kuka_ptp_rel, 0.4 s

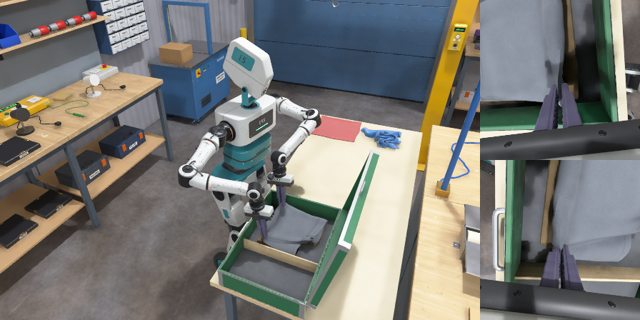R joints 77 74 -87 107 -98 72 -71, 449 -371 77, 15 7 -99, 96 24 16, 4. L joints 96 -11 -108 87 -95 67 24, 392 -144 77, 19 -10 -98, -96 -25 -16, 8. Torso joints 377. Base. Camera 1176 -1301 1319, -56 60 -57, 75 66 -4

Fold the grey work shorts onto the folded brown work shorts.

R: PTP_REL {A1 -1.12, A2 -0.03, A3 -0.71, A4 0.23, A5 -0.55, A6 -0.01, A7 0.38}
R: GRIP(2.6)
L: PTP_REL {A1 -1.43, A2 0.18, A3 -0.64, A4 0.74, A5 -0.46, A6 -1.09, A7 0.36}
L: GRIP(4.7)
